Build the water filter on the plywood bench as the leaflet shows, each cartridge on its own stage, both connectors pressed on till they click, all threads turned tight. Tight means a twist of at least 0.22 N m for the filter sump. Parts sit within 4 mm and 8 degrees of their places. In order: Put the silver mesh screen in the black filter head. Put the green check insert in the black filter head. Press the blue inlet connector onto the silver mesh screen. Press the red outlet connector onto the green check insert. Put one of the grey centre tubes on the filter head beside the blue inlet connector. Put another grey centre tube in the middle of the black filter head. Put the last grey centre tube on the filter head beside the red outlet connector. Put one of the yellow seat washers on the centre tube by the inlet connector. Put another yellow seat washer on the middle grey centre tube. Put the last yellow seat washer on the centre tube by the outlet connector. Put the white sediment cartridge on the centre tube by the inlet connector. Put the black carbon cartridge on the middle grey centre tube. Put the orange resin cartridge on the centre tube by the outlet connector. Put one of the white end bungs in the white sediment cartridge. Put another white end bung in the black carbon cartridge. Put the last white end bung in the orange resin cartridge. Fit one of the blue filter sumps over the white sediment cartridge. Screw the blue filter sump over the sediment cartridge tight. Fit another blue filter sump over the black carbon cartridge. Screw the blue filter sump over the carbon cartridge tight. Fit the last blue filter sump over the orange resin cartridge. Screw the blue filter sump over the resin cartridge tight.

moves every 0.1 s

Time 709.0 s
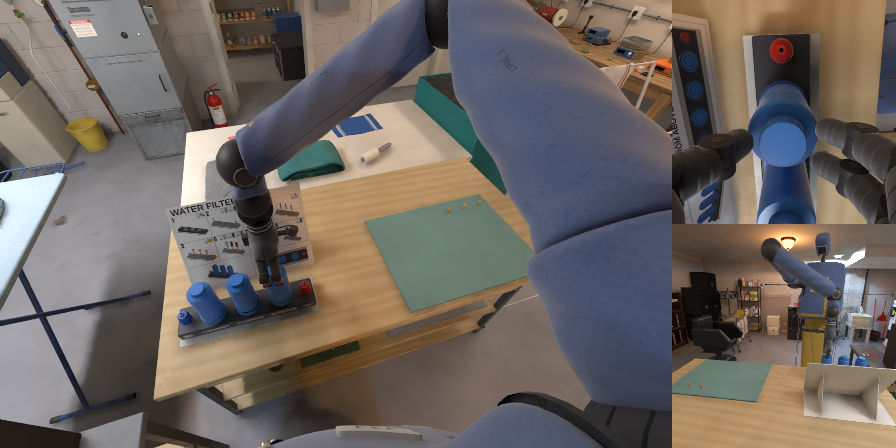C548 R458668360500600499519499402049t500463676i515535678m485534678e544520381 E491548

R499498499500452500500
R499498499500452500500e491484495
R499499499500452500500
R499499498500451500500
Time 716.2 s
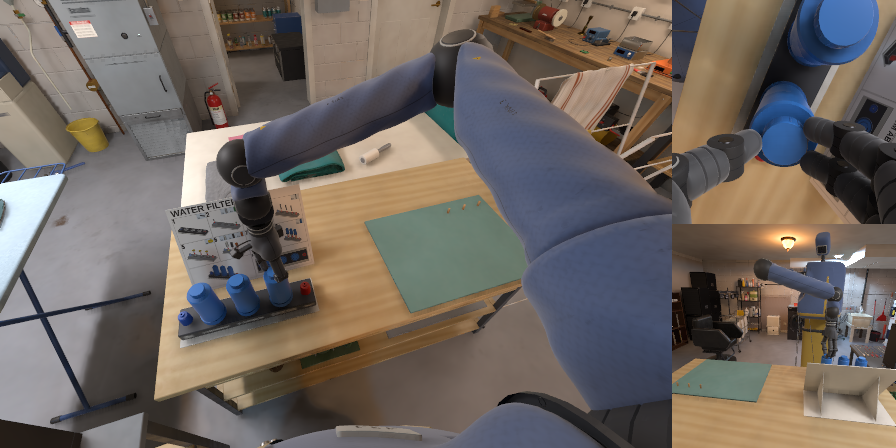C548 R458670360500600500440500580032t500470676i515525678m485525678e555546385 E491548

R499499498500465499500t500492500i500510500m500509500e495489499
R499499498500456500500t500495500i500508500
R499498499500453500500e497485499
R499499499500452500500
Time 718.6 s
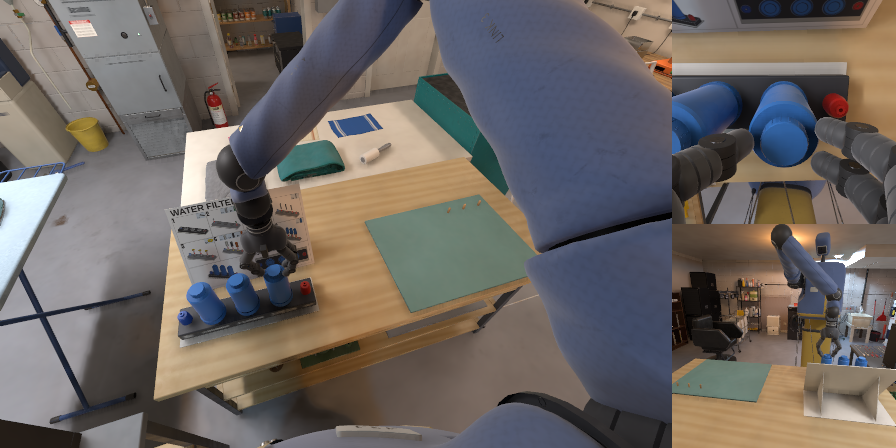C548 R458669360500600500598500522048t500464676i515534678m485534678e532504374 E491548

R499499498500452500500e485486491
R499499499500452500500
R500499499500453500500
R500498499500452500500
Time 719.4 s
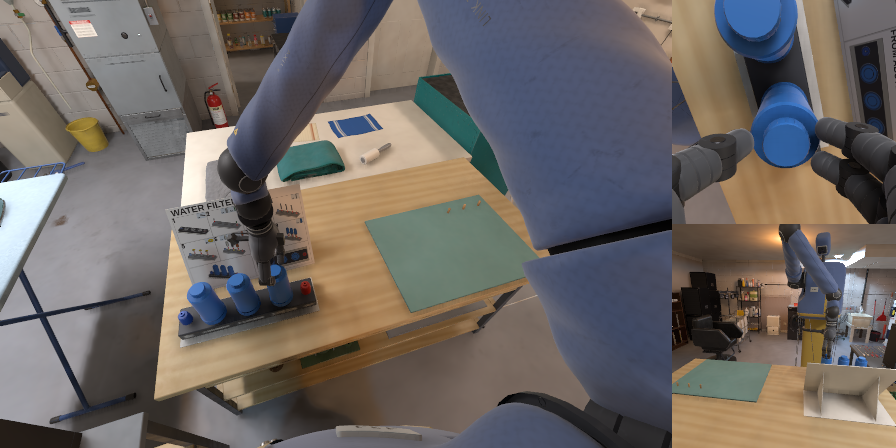C548 R458669360500600500500500600048t500464676i515534678m485534678e524496369 E491548

hold
hold
hold
Rt500504500i500495500m500496500
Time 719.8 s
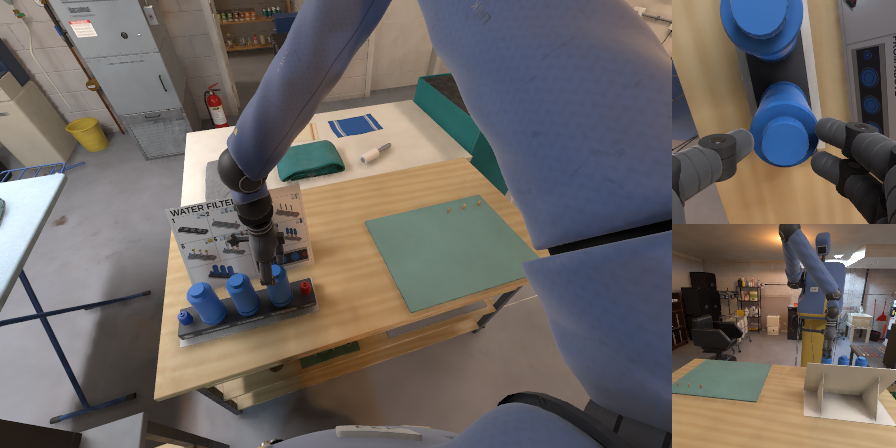C548 R458669360500600500495500600048t500464676i515534678m485534678e524495369 E491548

hold
Rt500504500i500495500m500496500
Rt500504500i500495500m500496500
Rt500504500i500495500m500496500
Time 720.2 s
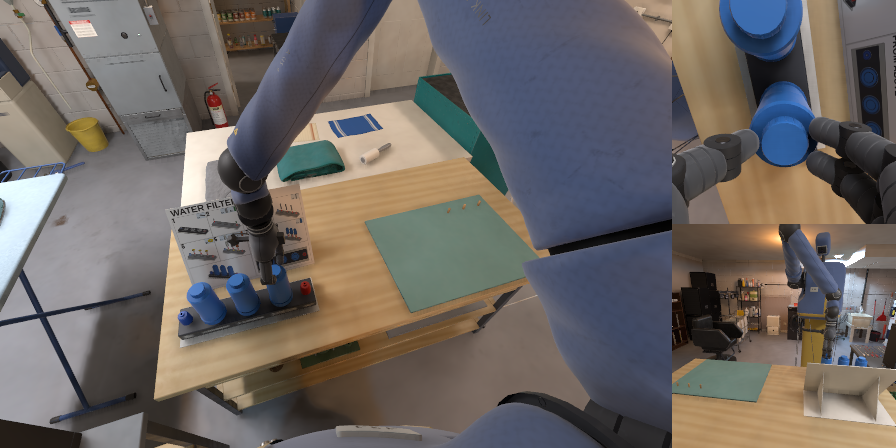C548 R458669360500600500495500600038t500469676i515529678m485530678e524495369 E491548

Rt500504500i500495500m500496500
Rt500504500i500495500m500496500
Rt500499500i500495500m500496500
Ri500500499m500496500
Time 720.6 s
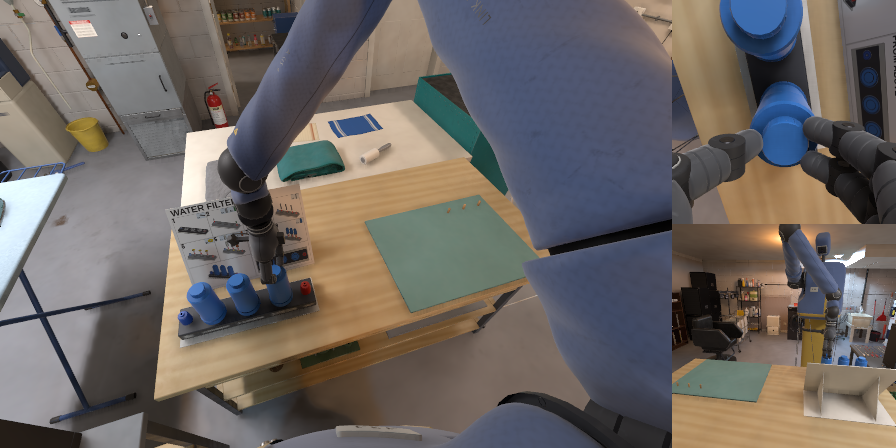C548 R458669360500600500495500600032t500470677i515524679m485525678e524495369 E491548

Rt500501500i500499499m500501500
Rt500511497i500493497m500495498
Rt500519494i500485496m500488496
R499499499500505500500t500519493i500484495m500486495
R499499499500516500500e516517511
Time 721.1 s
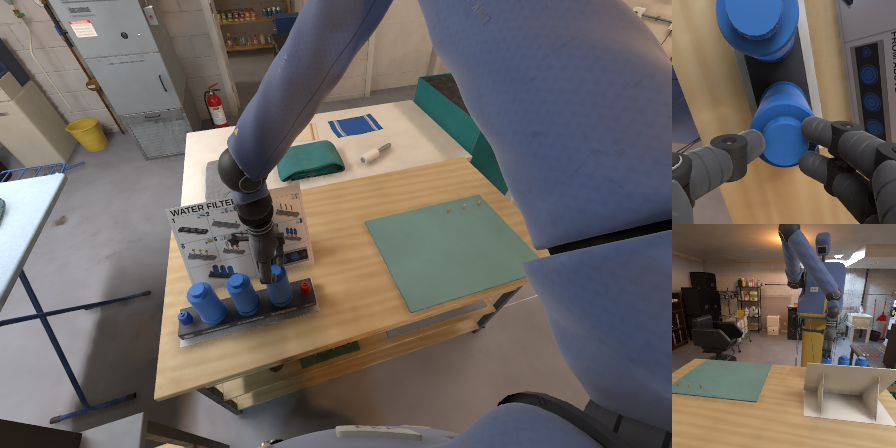C548 R458669360500600500502500600028t500473676i515523678m485523677e524496369 E491548

R499499499500529500500m500487496e526529518
R499499499500540500500t500519494i500484495m500486496
R499499499500547500500t500522491i500481493m500483494
R499499499500548500500t500525490i500480493m500482494
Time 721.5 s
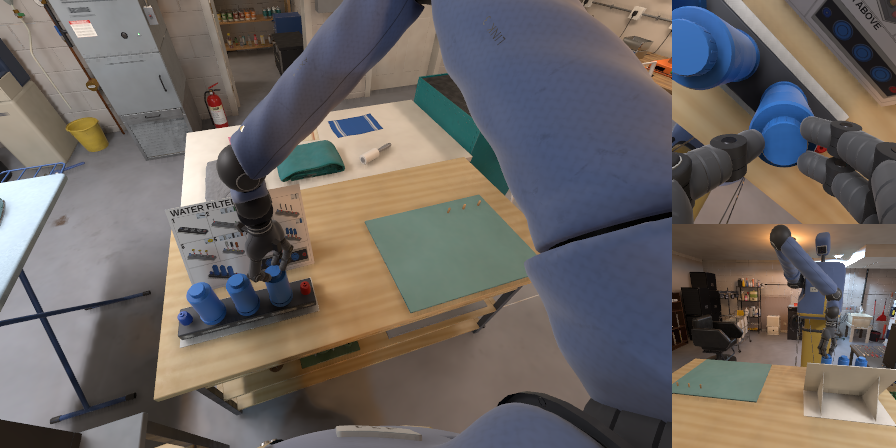C548 R458669360500600500560500580027t500473676i515522678m485522677e534506375 E491548

R499499498500549500500t500526489m500482493
R499499498500549500500e512518507
R499499498500549500500i500480492
R499499498500549500500
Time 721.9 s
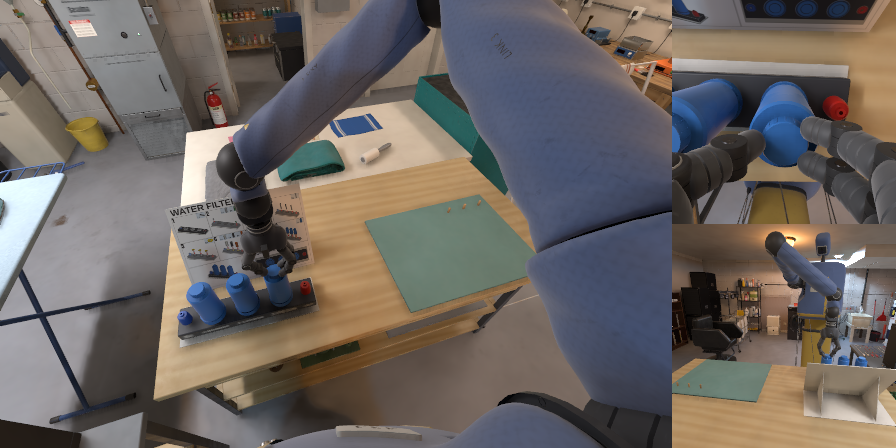C548 R458669360500600500599500517027t500473676i515522678m485522677e540514379 E491548

R500499498500549500500e511518506
R500499498500548500500
R499499498500549500500
R499499498500549500500e510518505
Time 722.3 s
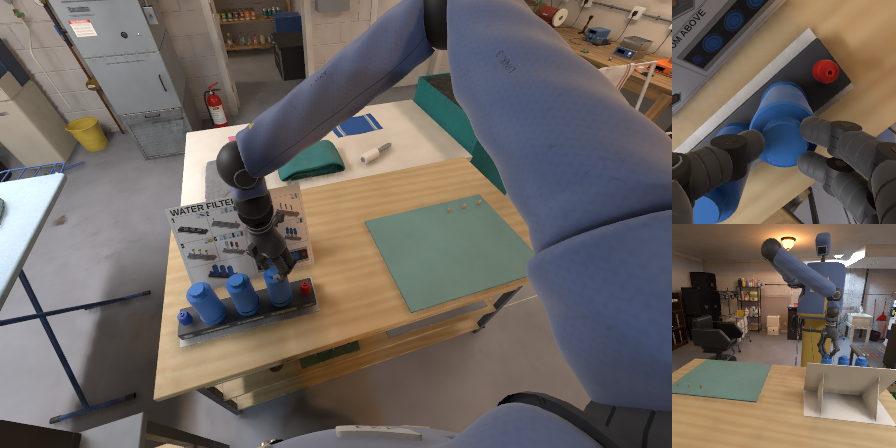C548 R458669360500600500583500445027t500473676i515522677m485522677e545522381 E491548

R499499498500548500500
R499499498500548500500
R499499498500548500500e510517504
R499499498500548500500
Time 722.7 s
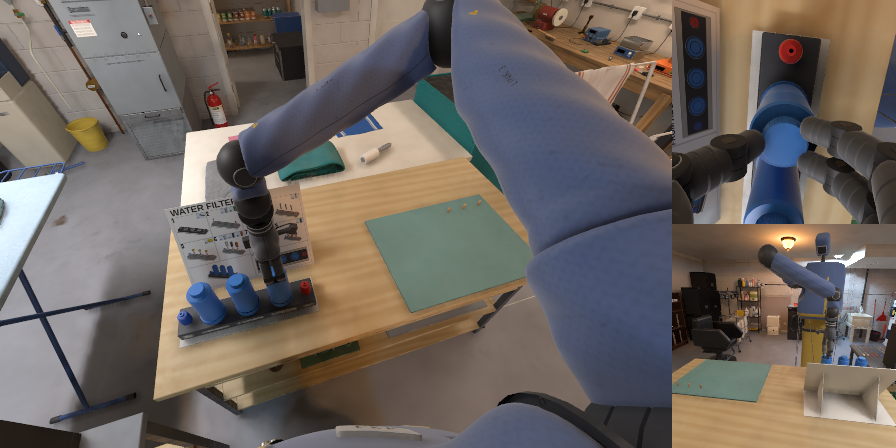C548 R458669360500600500524500403027t500473676i515522677m485522677e548529383 E491548

R499499498500548500500e508517503
R499499498500547500500
R499499498500546500500e506515502
R499499498500544500500e504506501
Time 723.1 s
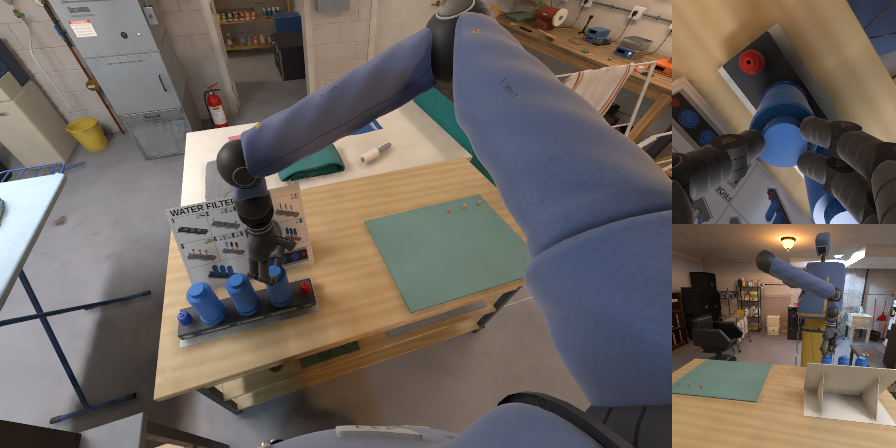C548 R458669360500600500454499411027t500473676i515522677m485522677e551536384 E491548

R499499498500543500500e504504501
R499499498500545500500
R499499498500546500500e507514502
R499499498500546500500
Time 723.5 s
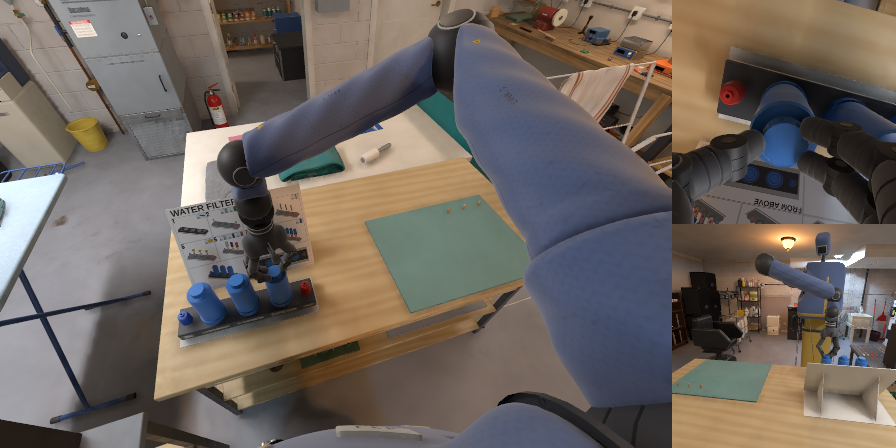C548 R458670360500600500408500461027t500473676i515522677m485522677e553540384 E491548

R499499498500546500500e505514501
R499499498500542500500
R499499498501534500500
R499499499501526500500t500523491i500482494m500484495e500501500
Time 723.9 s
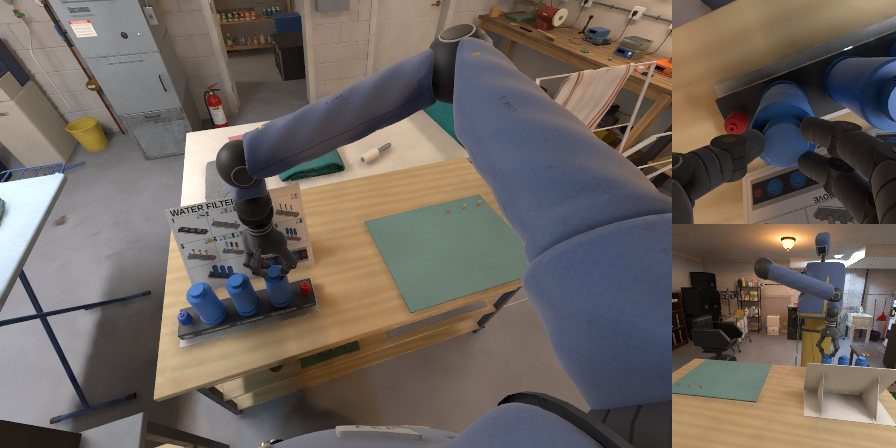C548 R458670360500600500402500518027t500473676i515522677m485523677e554545385 E491548

R499499499500520500500t500526490i500480493m500482494e501496500
R499499499500515500500
R499499499500511500500m500481493
R499499499500508500500
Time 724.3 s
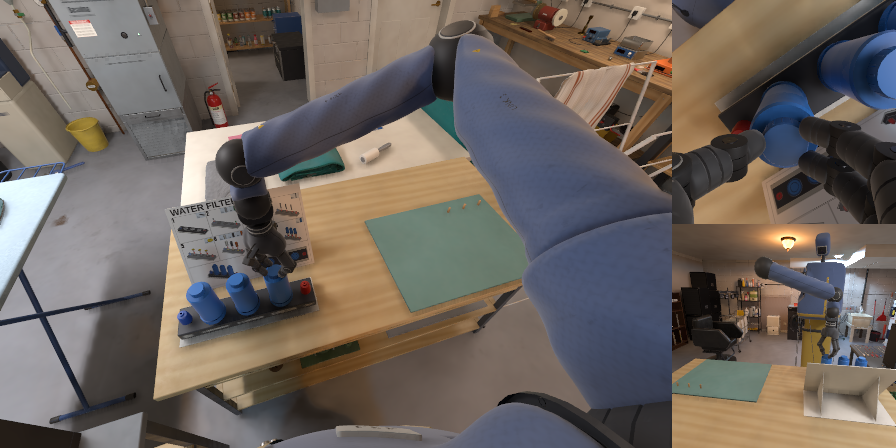C548 R458669360500600500407500537027t500473676i515521677m485523678e554544385 E491548

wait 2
Rt500518493i500487495m500486495
Rt500505499i500496499m500496499
Rt500499500i500501500m500501500
Rt500498500i500502500m500502500
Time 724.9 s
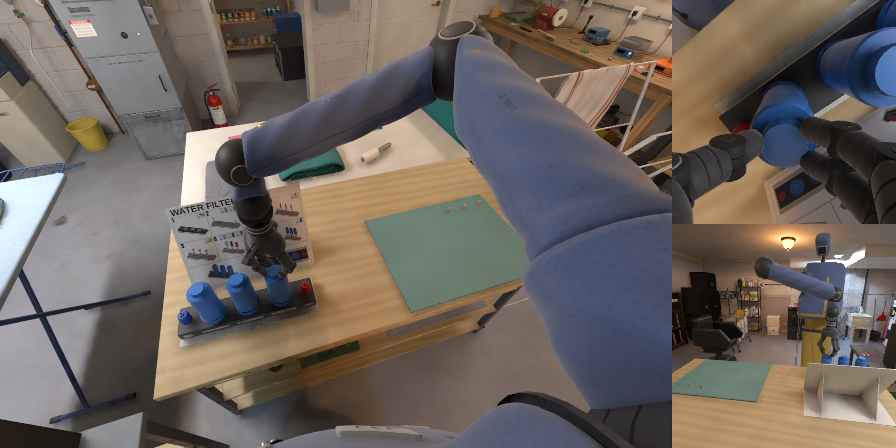C548 R458669360500600500408500538030t500472676i515523678m485525678e554544385 E491548

Rt500497500i500503500m500503500
Rt500496500i500505500m500505500
Rt500491500i500512500m500508500
Rt500494500
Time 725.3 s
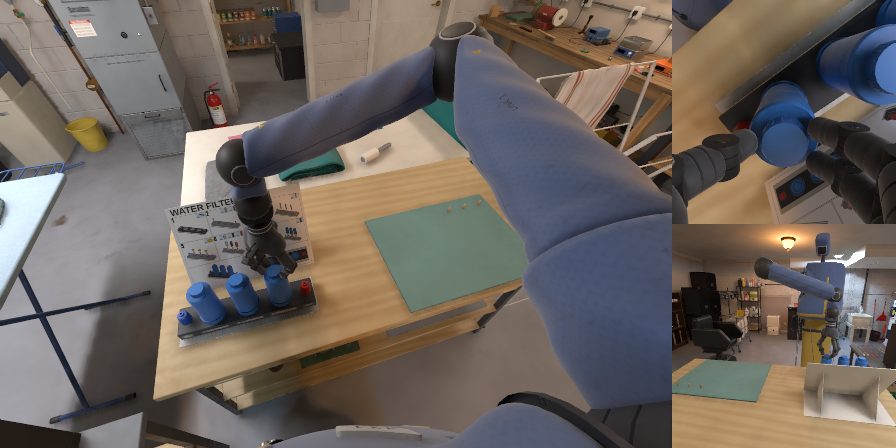C548 R458669360500600500408500539044t500465676i515531678m485531678e554544385 E491548

Rt500497500i500506500
R499499499m500502500
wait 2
R499498498
R499494498
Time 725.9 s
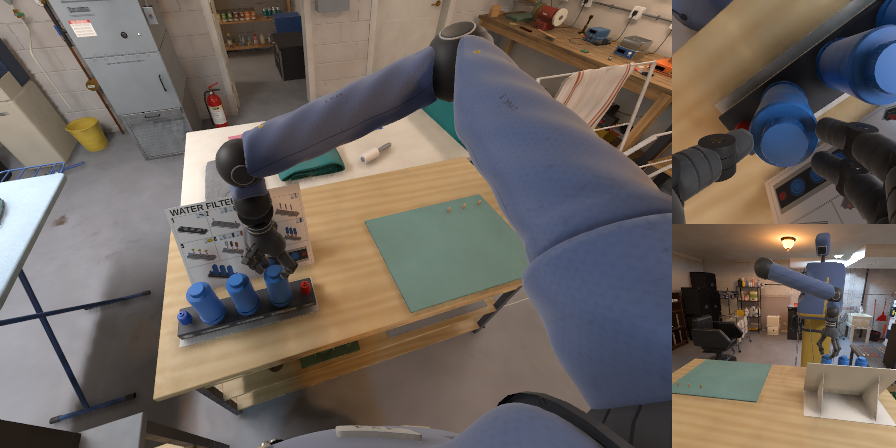C548 R458669360500600500408500539049t500464676i515535678m485534678e554544385 E491548

R499489499e503491500
R499483499e502485499
R499477499e501474498
R499471498e500461496
